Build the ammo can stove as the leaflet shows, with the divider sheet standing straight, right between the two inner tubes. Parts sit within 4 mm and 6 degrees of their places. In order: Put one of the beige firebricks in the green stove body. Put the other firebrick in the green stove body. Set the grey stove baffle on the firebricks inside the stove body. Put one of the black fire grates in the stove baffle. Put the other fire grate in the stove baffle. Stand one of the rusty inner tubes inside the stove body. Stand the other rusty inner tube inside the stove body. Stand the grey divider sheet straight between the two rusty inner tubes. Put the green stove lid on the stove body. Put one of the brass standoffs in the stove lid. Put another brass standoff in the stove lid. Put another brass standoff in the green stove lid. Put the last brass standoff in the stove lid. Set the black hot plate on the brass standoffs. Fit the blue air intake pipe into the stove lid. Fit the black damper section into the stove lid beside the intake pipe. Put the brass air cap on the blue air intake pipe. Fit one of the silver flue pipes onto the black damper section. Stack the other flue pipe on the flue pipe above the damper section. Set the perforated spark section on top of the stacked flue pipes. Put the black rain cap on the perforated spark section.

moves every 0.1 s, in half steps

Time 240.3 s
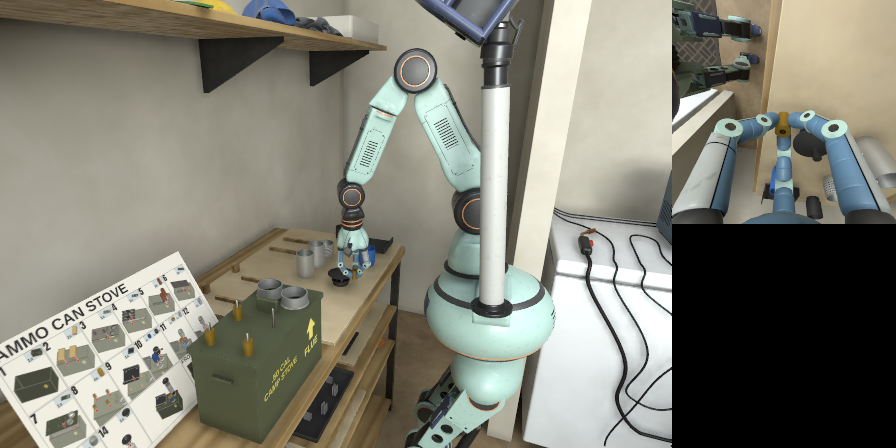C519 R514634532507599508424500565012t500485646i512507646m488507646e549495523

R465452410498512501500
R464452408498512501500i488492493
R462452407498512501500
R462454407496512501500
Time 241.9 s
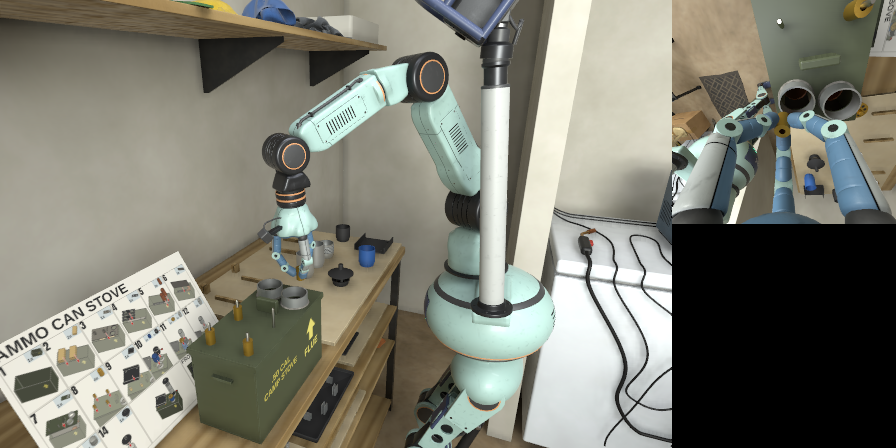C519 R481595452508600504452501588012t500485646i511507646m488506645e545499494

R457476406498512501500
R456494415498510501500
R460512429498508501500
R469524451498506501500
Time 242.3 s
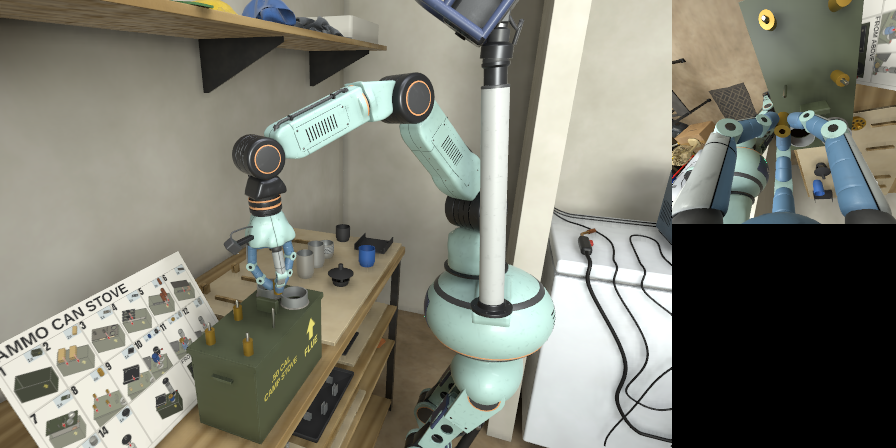C519 R472595434509600503459501591012t500485646i511507646m488506645e536509483

R480528477
R491518492
Rt500508496i493494496m506495497
hold
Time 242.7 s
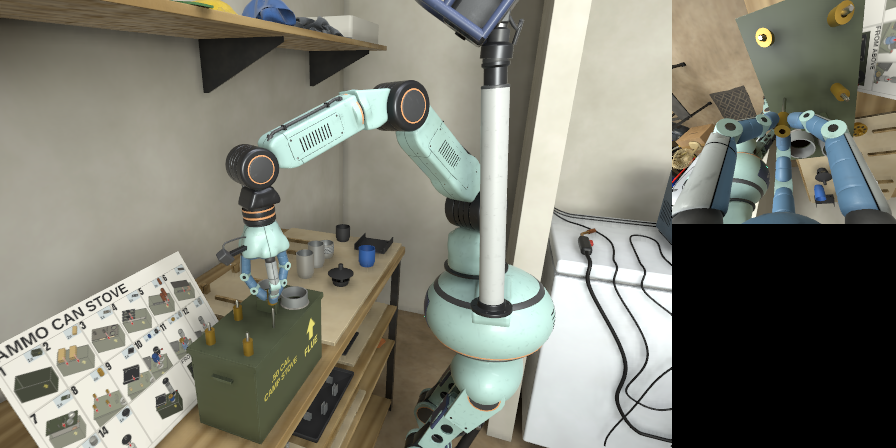C519 R470598432508600502459502591012t500485646i512507646m487507646e533513480

hold
hold
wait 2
R500502500499500502500
R501506502
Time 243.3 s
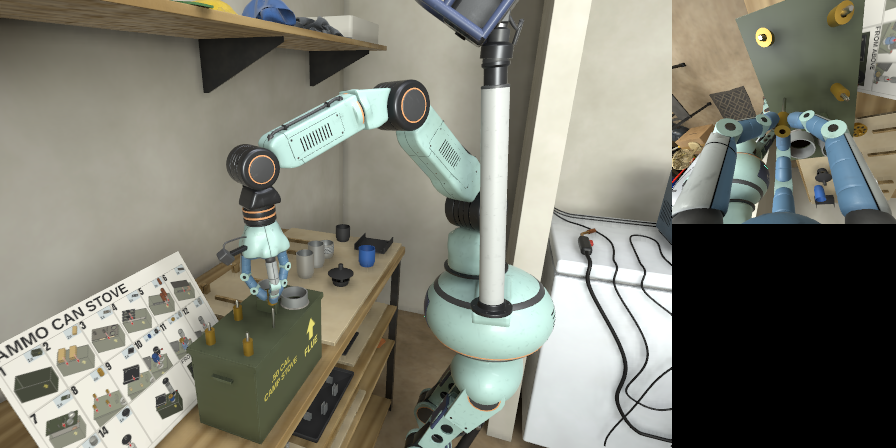C519 R470598432508600502459502591012t500485646i512507646m487507646e534512481

R501508502499500502500
R500510500
R500510500
R500510500
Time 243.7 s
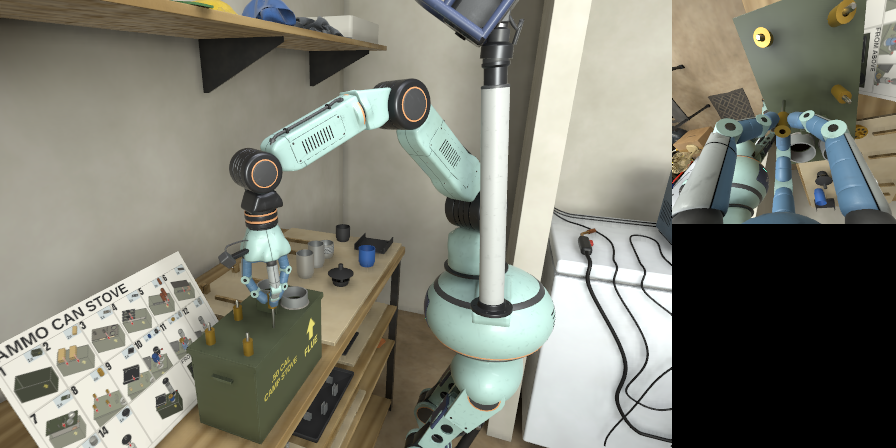C519 R470600432506600501459502591012t500485646i512507646m487507646e534512481

R500510500
R500510500
R500510500
R500510500
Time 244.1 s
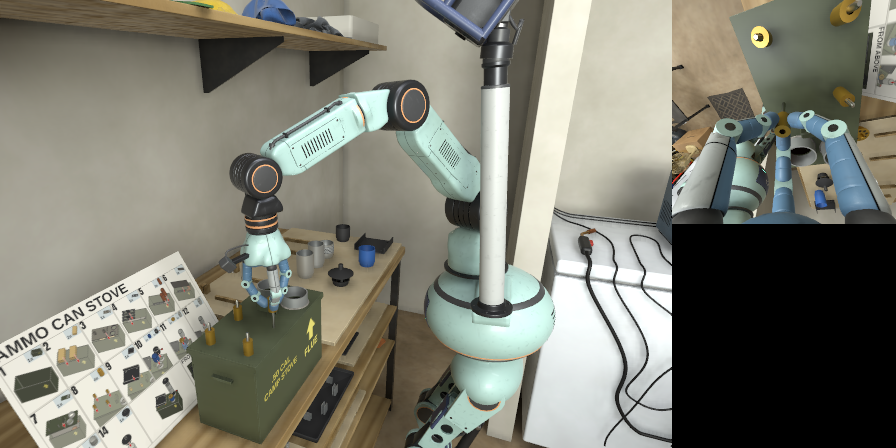C519 R470602432507600501459502591012t500485646i512507646m487507646e533513480

R500510500
R500510500
R500512500
R500512500
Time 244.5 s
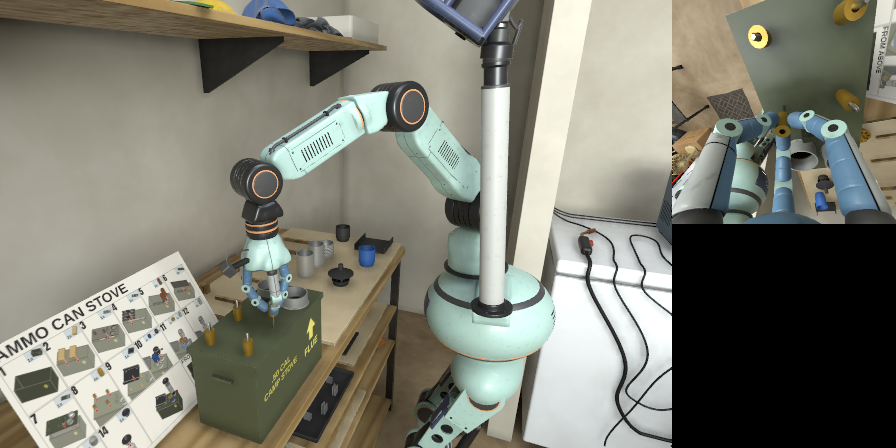C519 R470605432507600501459502591012t500485646i512507646m487507646e533513480

R500510500
R500510500
R500510500
R500510500
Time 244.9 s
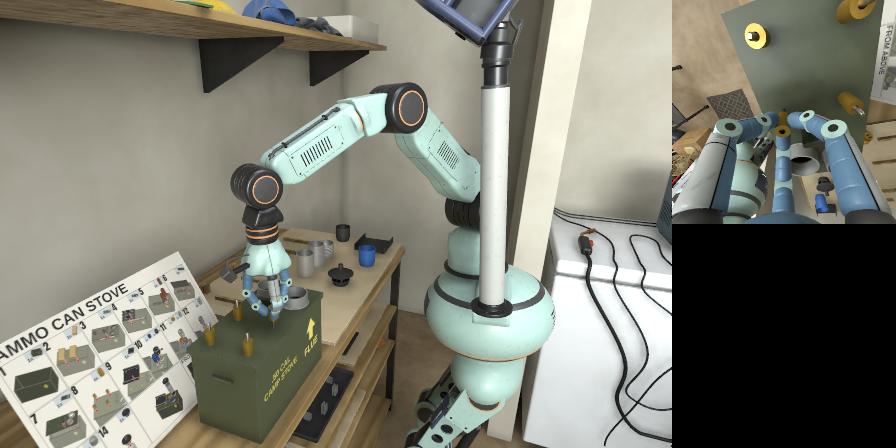C519 R470607432507600501459502591012t500485646i512507646m487507646e532514480

R500510500
R501510502
R501510502
R500510500
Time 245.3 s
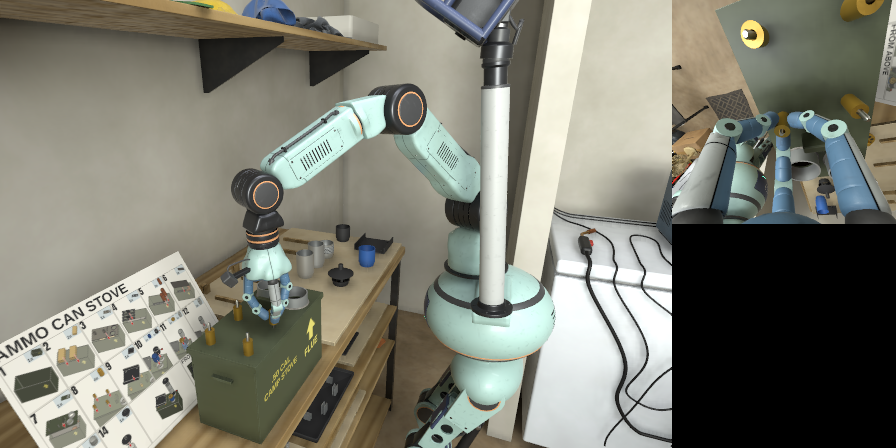C519 R471609433507600501459502591012t500485646i512506646m487506646e532514480

R498510501
R498510501
R500510500t500509496i494493496
R500510500
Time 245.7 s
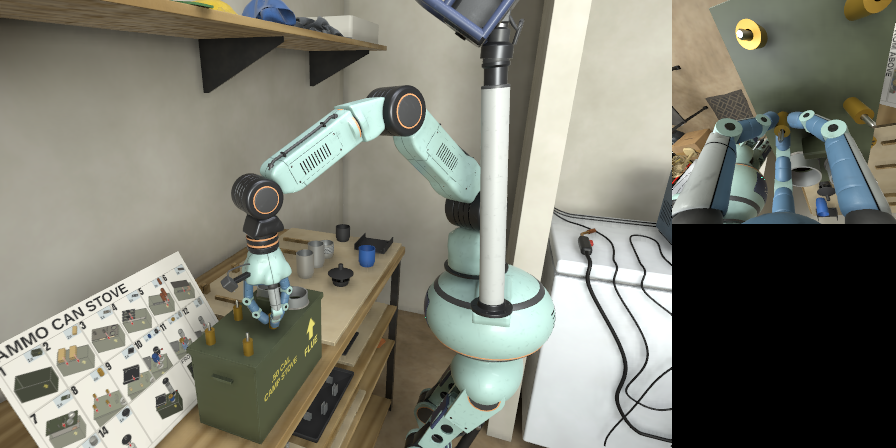C519 R470612432506600501459502591012t500485646i512506646m487506646e531515479

R500508500
R500500500t500510495i492493495m508494496
Rt500511495
hold
Rm508494495
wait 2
Rt500507497i494495497m506496497
Rt500502499i498499499m502499499
Rt500499500i501501500m499501500
Rt500497500i503501500m497502500
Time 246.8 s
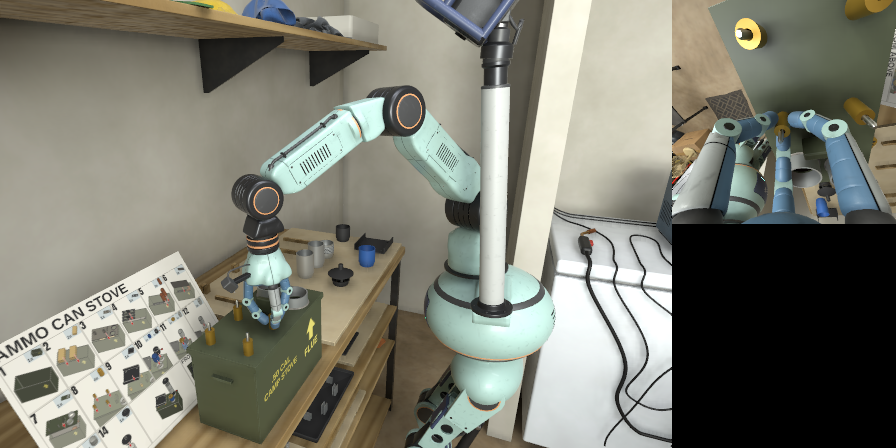C519 R470612432506600501459502591015t500483646i513507647m486507646e531515479

Rt500495500i506503500m495502500
Rt500494500i507504500m494503501
Rt500496500i505503500m496503501
Ri502502500
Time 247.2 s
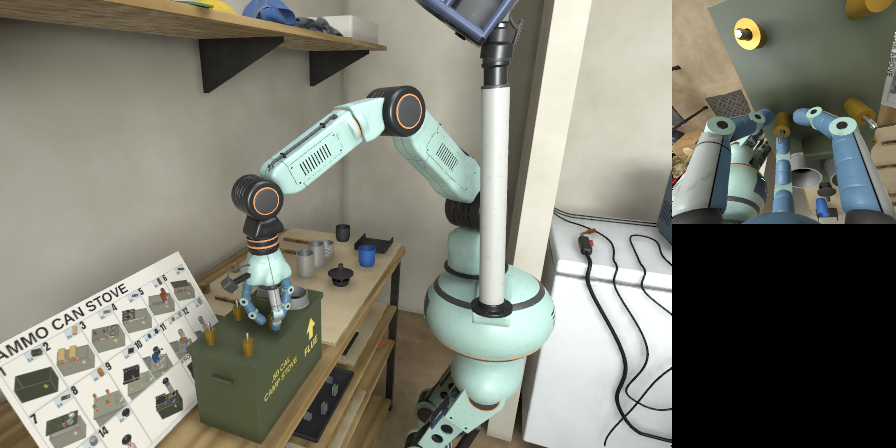C519 R470612433507600501459502591028t500478646i519510646m481510647e531515479

R500498500m500501500
R500490500
R500480500
R500470500
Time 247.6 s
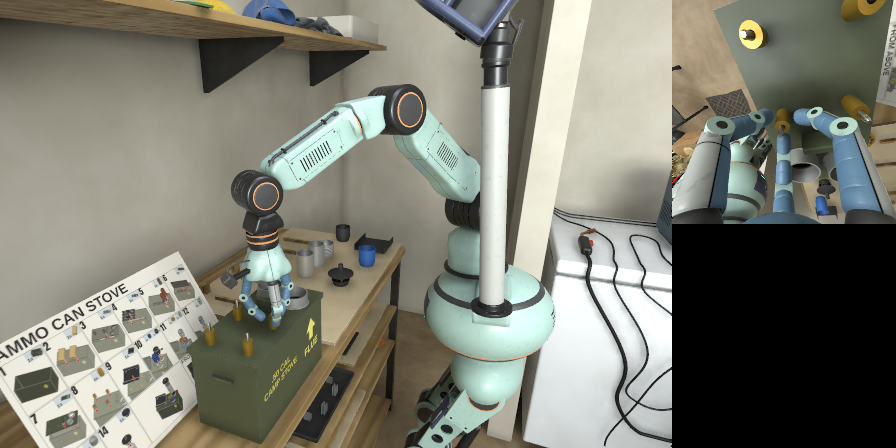C519 R470609433507600501459502591028t500478646i519511647m481511646e532514479

R500466500
R500472500
R500480500
R500488500
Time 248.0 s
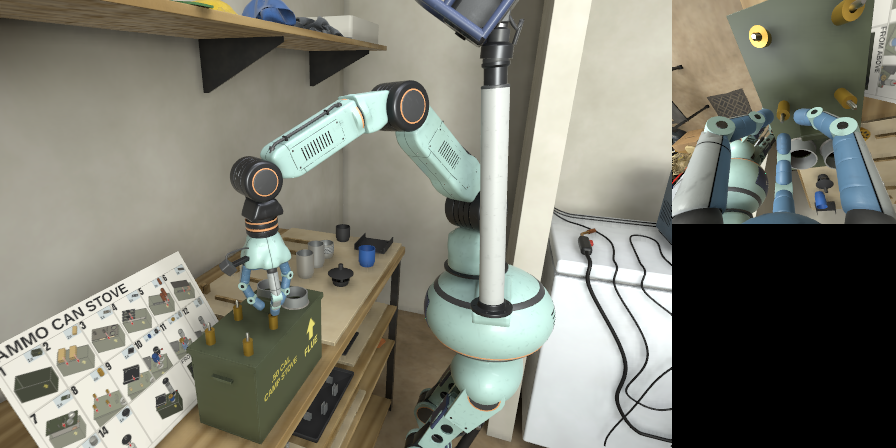C519 R470603433506600501459502591028t500478646i519511647m481511646e533513480

hold
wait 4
R501498502t500499500i501501500m498501500
R509484508t500487500i512507500m488507500
R516468518t500475500i522513500m478513500
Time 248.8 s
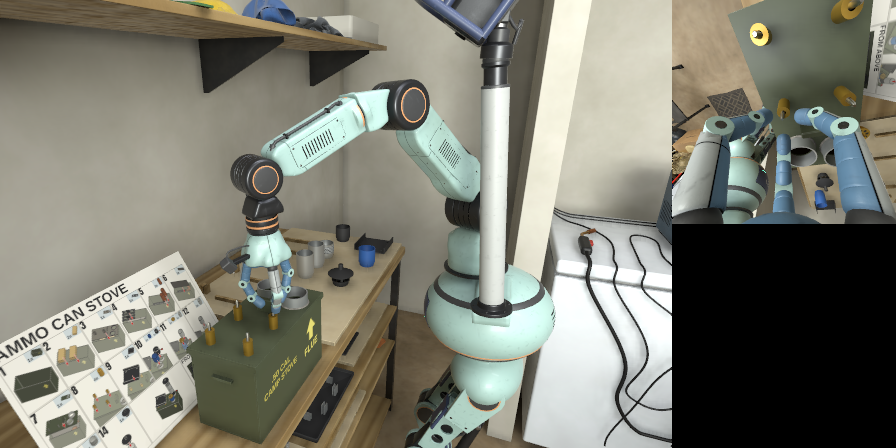C519 R471602433507600501459502591034t500475647i521512647m478512647e534512481

R526464544501498502500t500466500i530517500m470517500
R534472571t500463500i533519500m467519500
R538486591500496500500t500462499i530517500m470518500
R536500598502496499500t500476499i523513499m477513499
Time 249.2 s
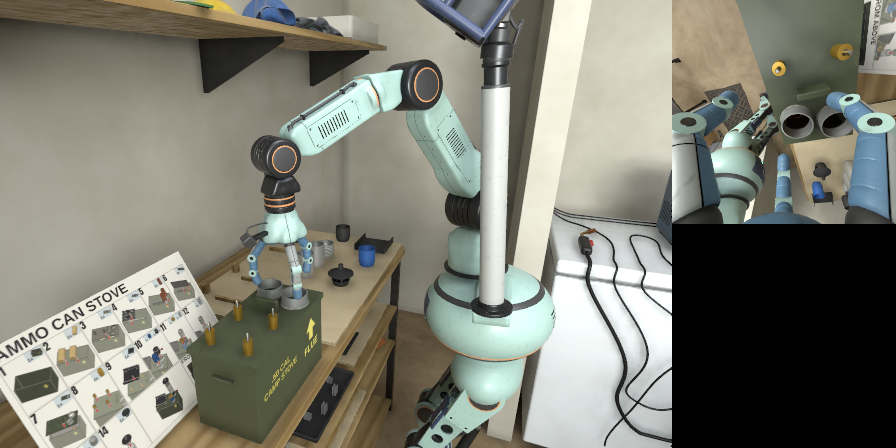C519 R478596447505600501457502590120t500430648i558533648m442534648e543501491

R534512600
R532518599502496499500m495503499
R532522599502496499500t500499500
R532524599502496499500
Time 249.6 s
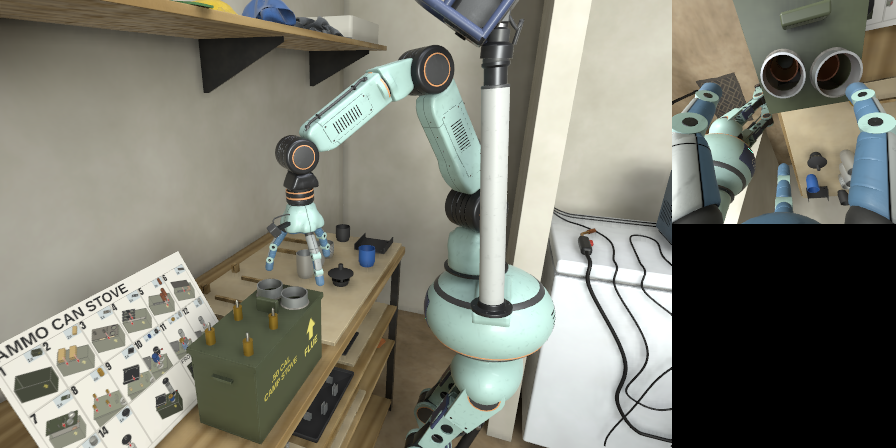C519 R485600469505600502455501589142t500418646i571541647m429541647e551495502

R530524600504496499500
R530526600
R529526598502496499500t500501500
R529524598
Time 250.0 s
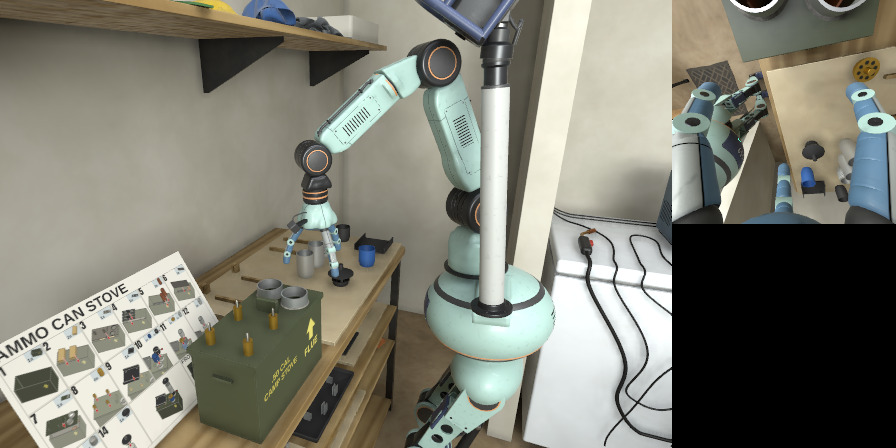C519 R492605491506600503452500588142t500418646i571541647m429541647e556491510

R531524597502496501500
R532526599504496501500
R530526600
R530526600502496499500
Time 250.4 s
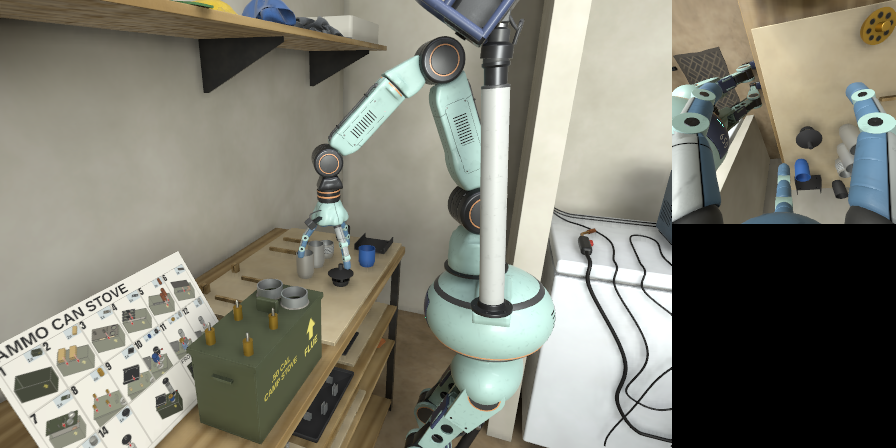C519 R499611513505600504450499587142t500418646i571541647m429541647e561490516

R531526602502496499500
R530524600504496499500
R530524600504496501500
R530526600504496501500
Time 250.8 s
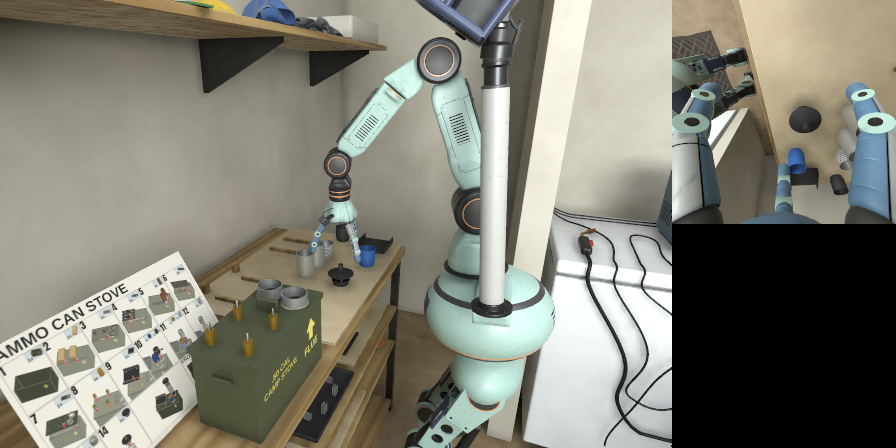C519 R506616535505600504448499585142t500418646i571541647m429541647e561490521

R530526600
R530526600504496499500
R530526600
R531526602504496499500
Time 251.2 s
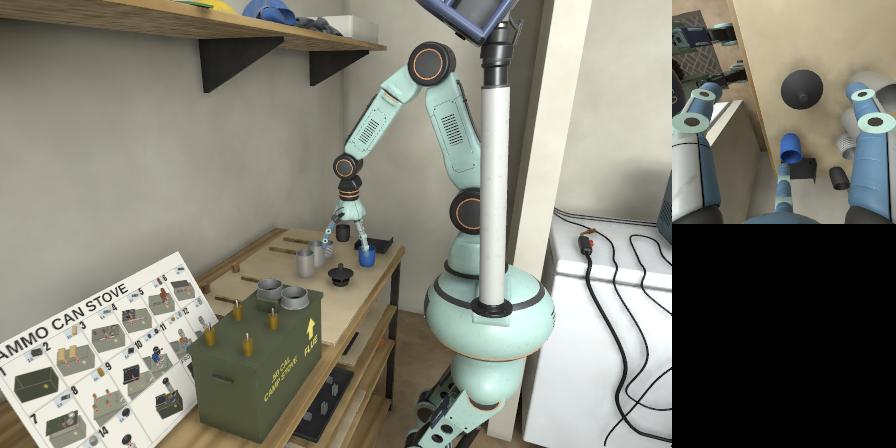C519 R513622557504600505446498584142t500418646i571541647m429541647e559491529

R529526602504496499500
R528526600502496499500
R530526600502496499500
R530524600504496501500
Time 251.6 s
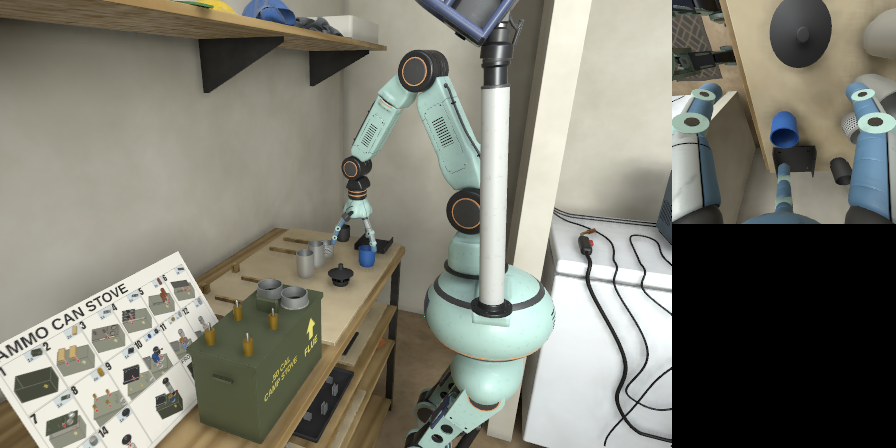C519 R520628579504600506443498582142t500418646i571541647m429541647e556495540

R529524602
R529526602504496499500
R528526600
R531526602502496499500
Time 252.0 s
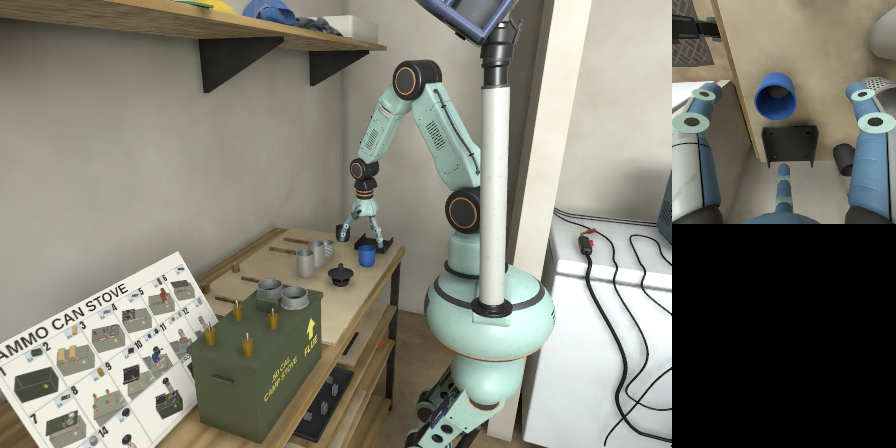C519 R527633601504600507441497581142t500418646i571541647m429541647e555501553

R530526600
R529526602504496501500
R528526600
R530524600504496499500
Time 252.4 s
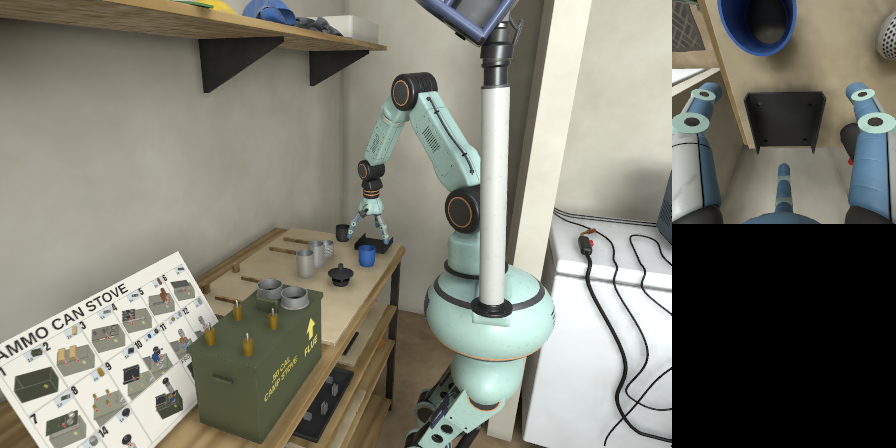C519 R533639623503600508439495579142t500418646i571541647m429541647e556510567

R528522592
R525522582502498499500
R519516563502498499500
R511510543
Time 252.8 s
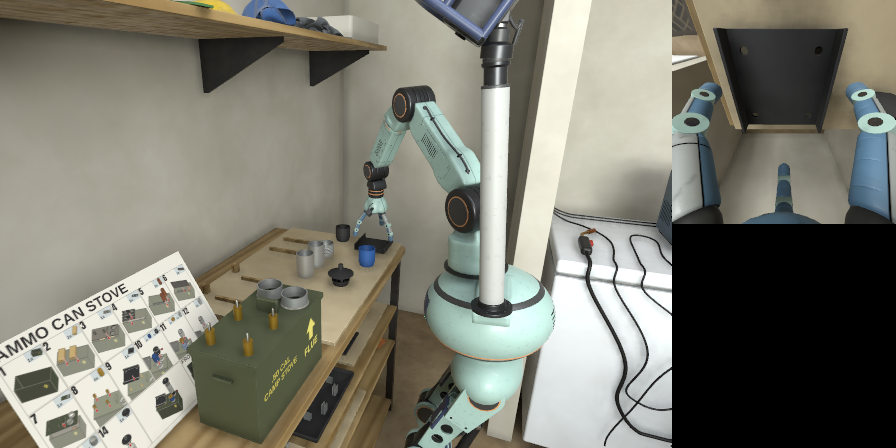C519 R539644640504600509437495578142t500418646i571541647m429541647e558518578

R506504521
R502502506
hold
hold
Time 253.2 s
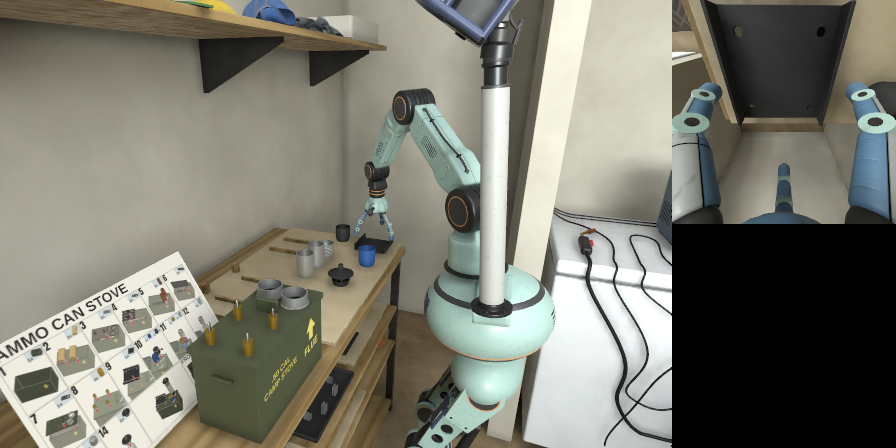C519 R540644643504599509437495578142t500418646i571541647m429541647e558520579

hold
R502514493
R502526487
R501530489
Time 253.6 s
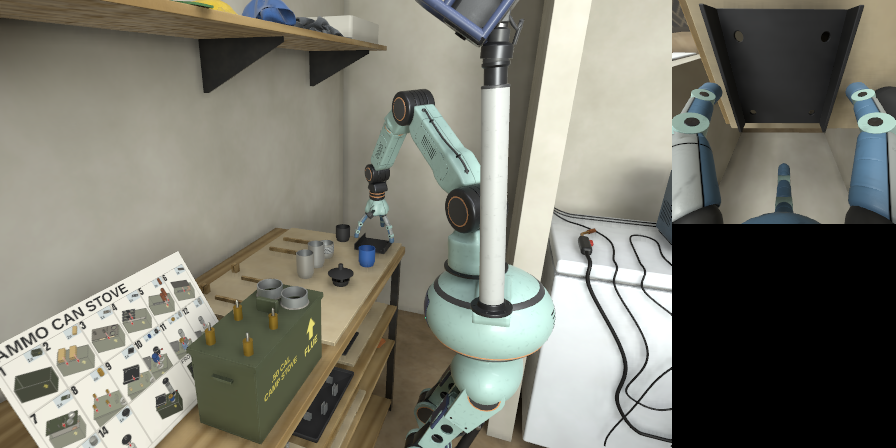C519 R540647641504599510437495578142t500418646i571541647m429541647e558521580

R501526496
R500516500
hold
R500500500
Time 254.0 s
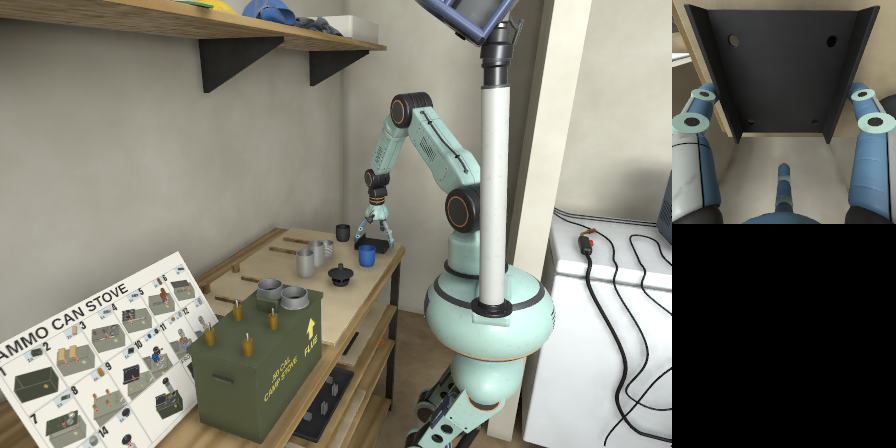C519 R540651641504599510437495578142t500418646i571541647m429541647e557522581

hold
Rt500503500i498499499
Rt500511503i489494503
Rt500513504i486492504
Rt500516504i485492503
Rt500519504i482488504
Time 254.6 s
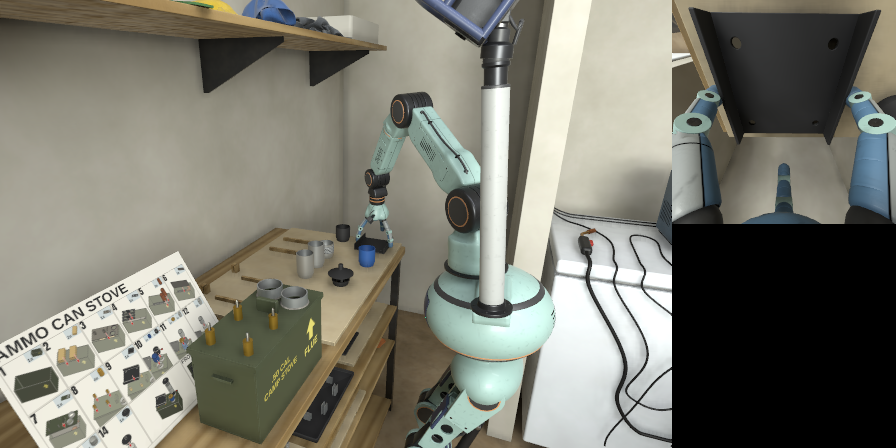C519 R540651641504599510437495577139t500424648i564540648m429541647e557522581

Rt500521504i483487504
Rt500524504
Rt500526504
Rt500527504
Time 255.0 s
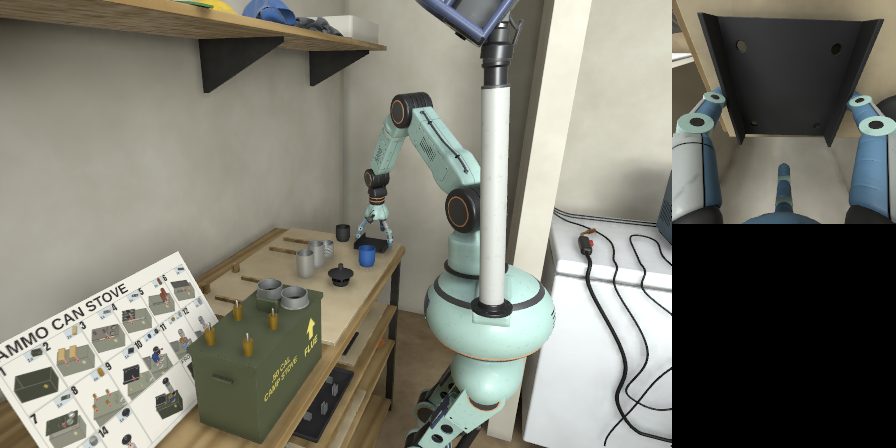C519 R540651641505599509437496578137t500429650i562544647m429541647e557523581

hold
hold
R500482500
R502460493
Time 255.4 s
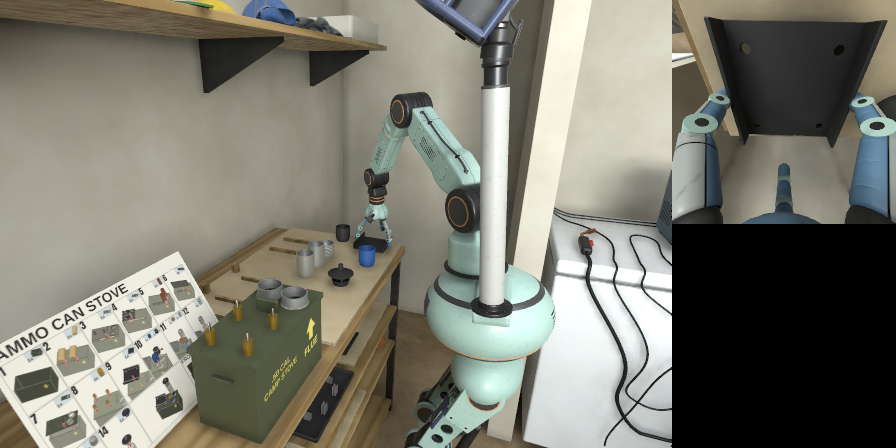C519 R540649641505599509437496577136t500433651i563547646m429541647e557522580

R505434474
R505418453
R497416434
R487428421
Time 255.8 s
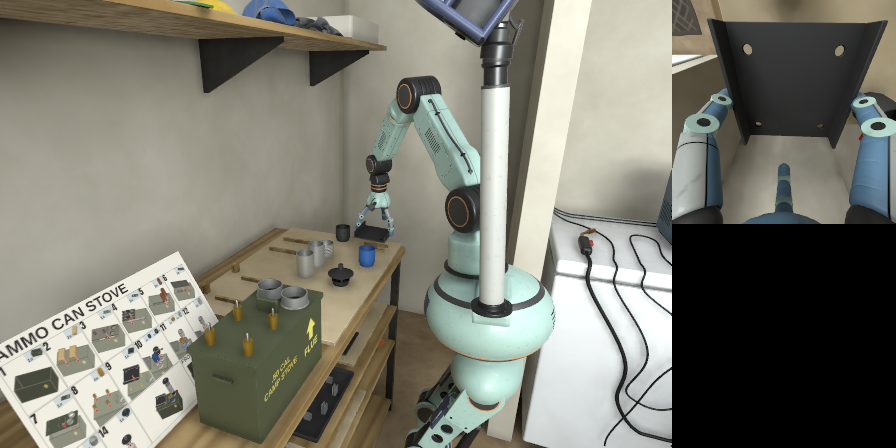C519 R540634632504599510437494578136t500433651i564548646m429541647e560509569

R477440411
R472448406
R469458403
R466464400
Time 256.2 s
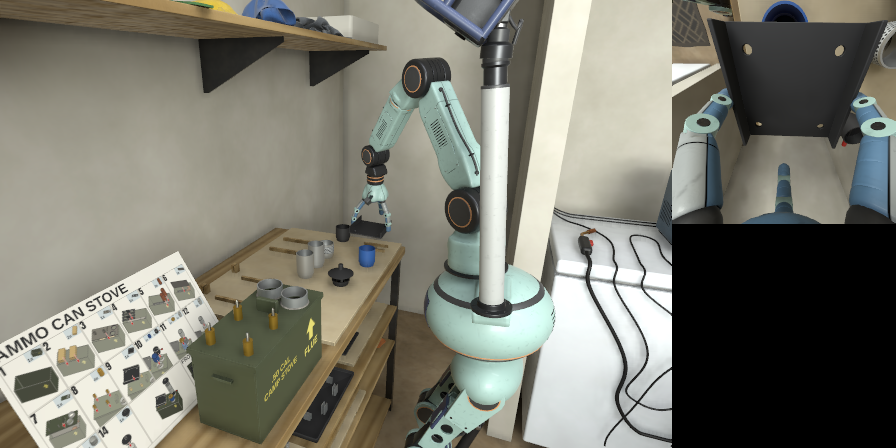C519 R535623612504599511437494577136t500433651i564548646m429541647e561498552

R462470401
R460474401
R461476399
R461476399
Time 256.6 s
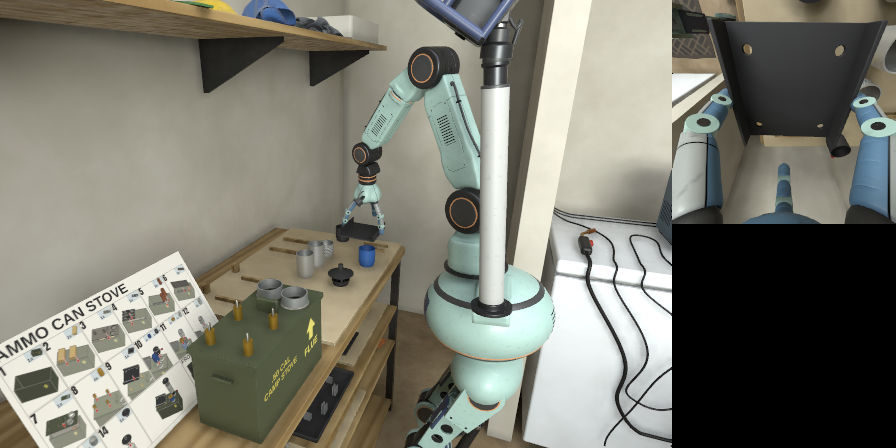C519 R526618590504599511437494577136t500433651i564548646m429541647e563492538

R460476401
R460476401497498503500
R460476401
R459476399
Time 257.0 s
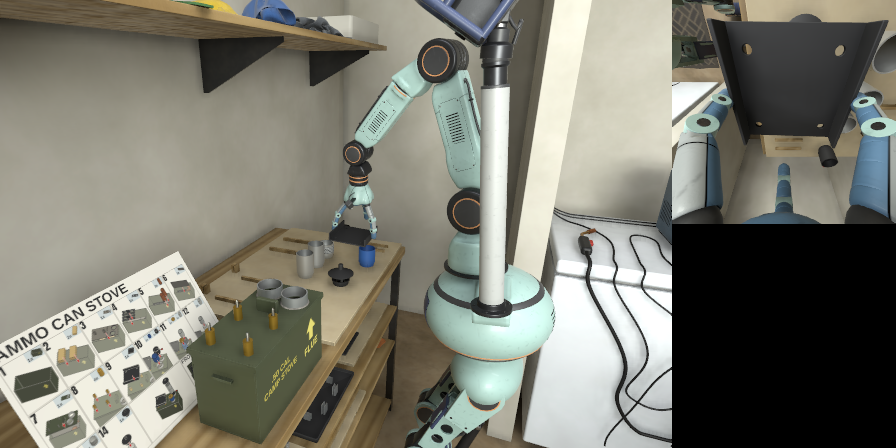C519 R518613569504599511436494577136t500433651i564548646m429541647e567489528

R459476398
R459476399
R460476401
R460476401
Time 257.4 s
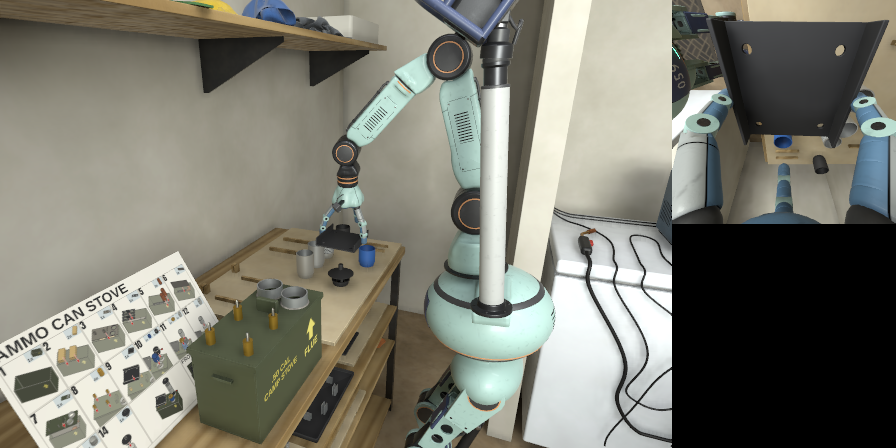C519 R509608547504599511436494577136t500433651i564548646m429541647e569487521

R459474399
R459474399
R457476398
R457476400
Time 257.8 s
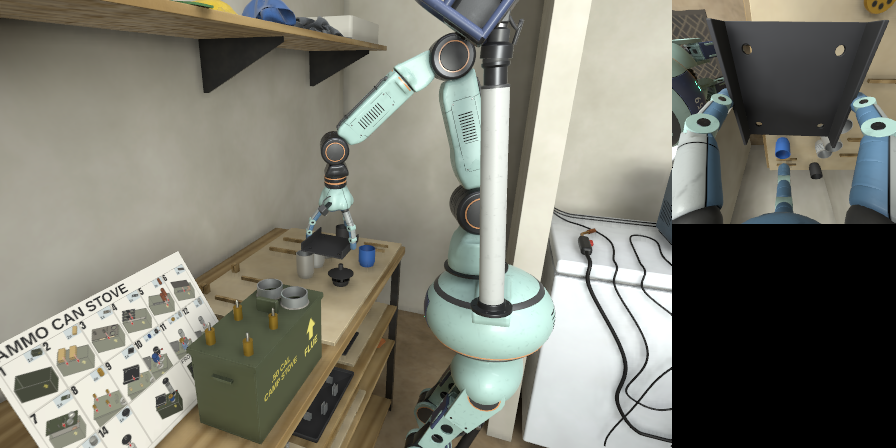C519 R501604525504599511436494577136t500433651i564548646m429541647e567488518

R459476399
R459474398
R459474398
R460476401
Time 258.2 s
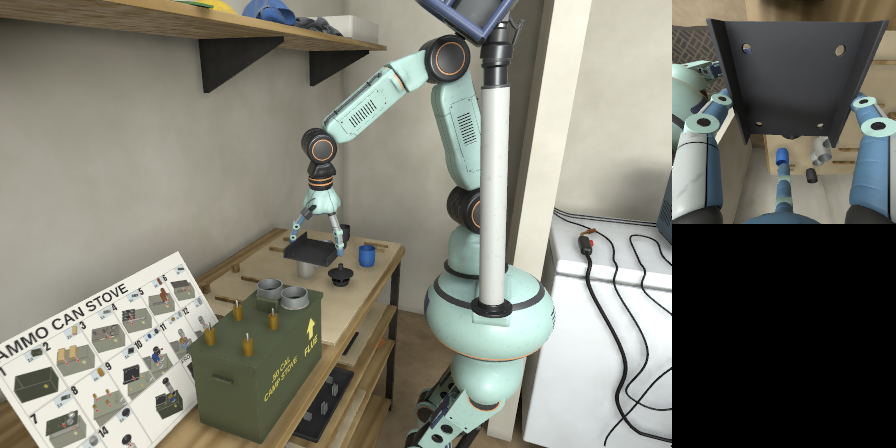C519 R492599504504599512436494577136t500433651i564548646m429541647e561489513

R459476399
R460476401
R459474399
R462474401
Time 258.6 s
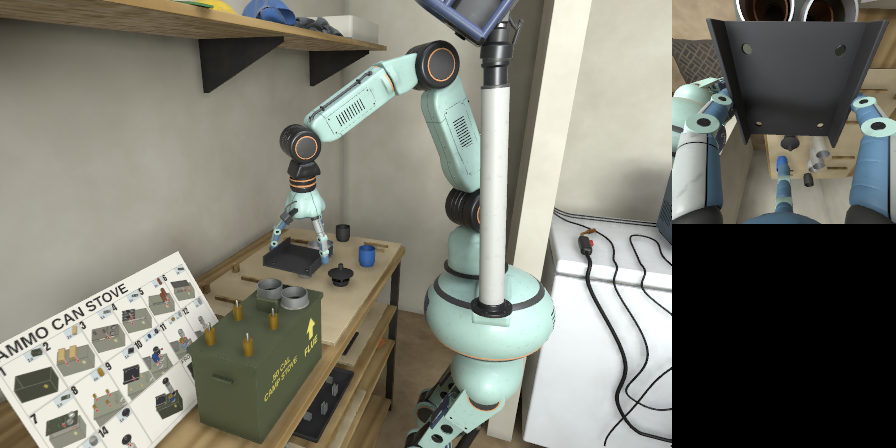C519 R483594482504599512436494577136t500433651i564548646m429541647e553493505

R462476401
R460476401
R460478401
R460484401
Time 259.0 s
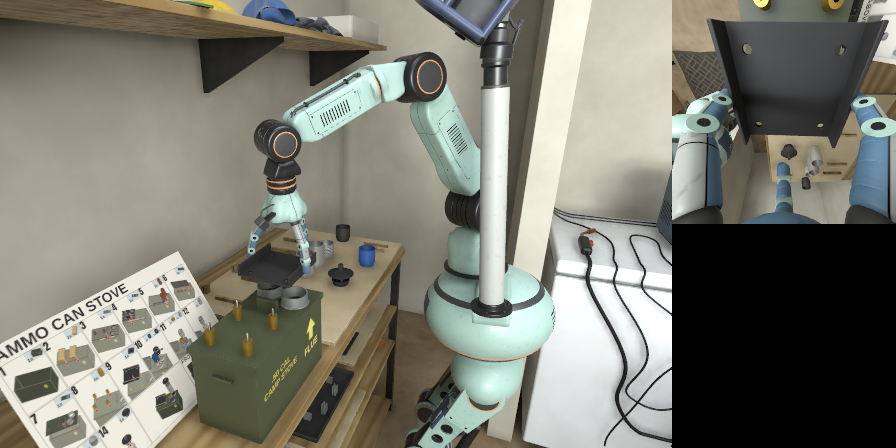C519 R474590460504599511436494577136t500433651i564548646m429541647e544500494

R459490404
R455498407
R456512415
R460524430
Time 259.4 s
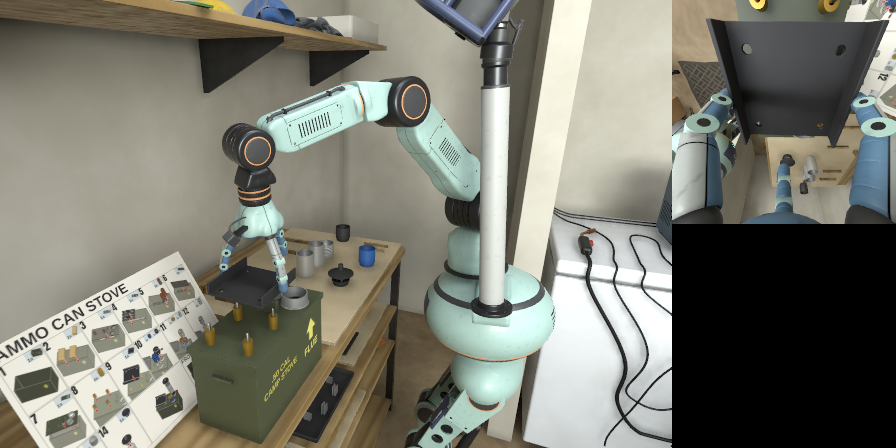C519 R465590439504599512436494577136t500433651i564548646m429541647e533513481

R470530455
R481528479
R492514494
hold
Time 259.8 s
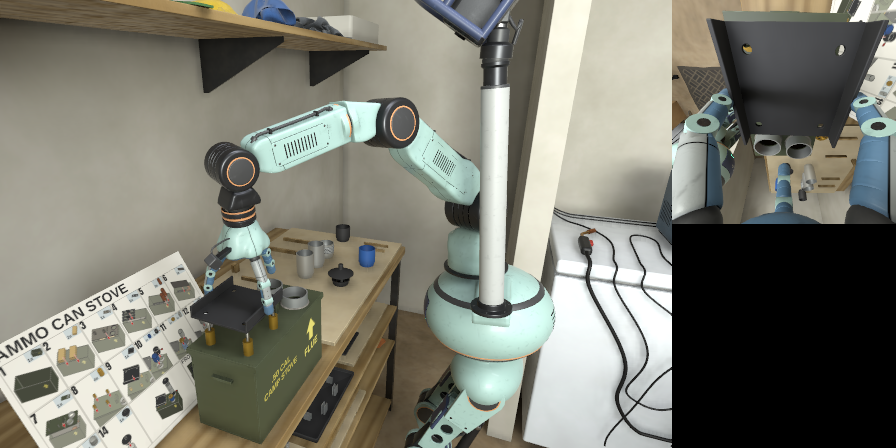C519 R460597433504599511436494577136t500433651i564548646m429541647e528521476

hold
R500496500
R500496500496498501500
hold
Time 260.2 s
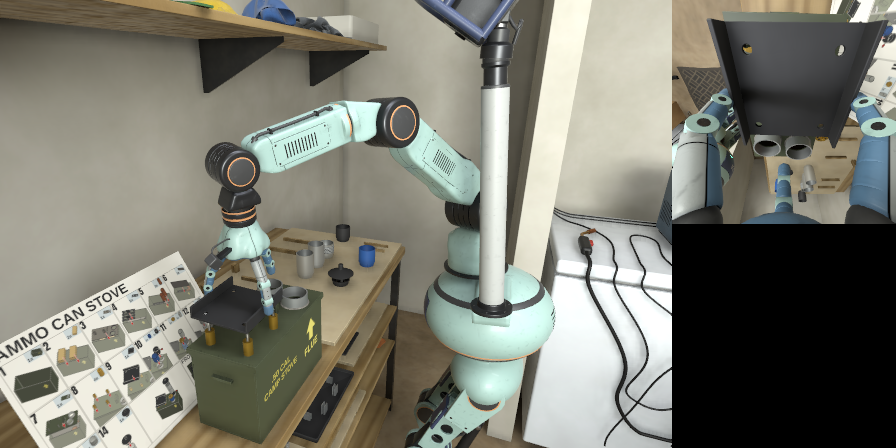C519 R460597433504599510436495576136t500433651i564548646m429541647e528520476

R501496502499500502500
hold
hold
hold
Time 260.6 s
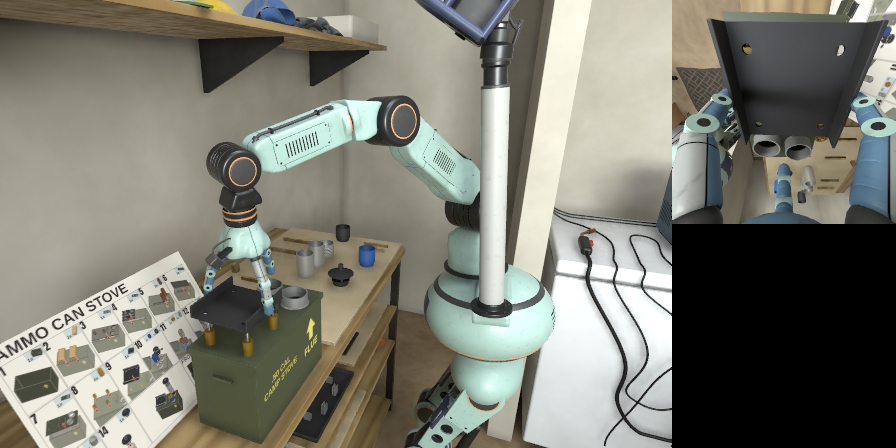C519 R460597433503599510436494576136t500433651i564548646m429541647e529520476

R503498497497502497500
R507502496496502495500
R505504496495502497500
R503502497495502497500
